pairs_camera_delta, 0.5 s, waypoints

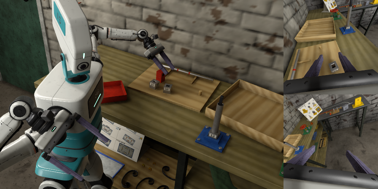R -157 198 929, 74 62 27, -51 77 -38, 128. L 162 -145 1742, 61 79 -3, -60 44 -67, 63. Base. Camera 1025, 2 -83 -56

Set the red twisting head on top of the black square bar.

R: position x=+0 y=+0 z=+0 rotation rx=+0.0 ry=+0.0 rz=+0.0 | L: position x=-56 y=-38 z=+135 rotation rx=-0.9 ry=+3.2 rz=+0.9 | base forward=+0 left=+0 turn_left=+0.0
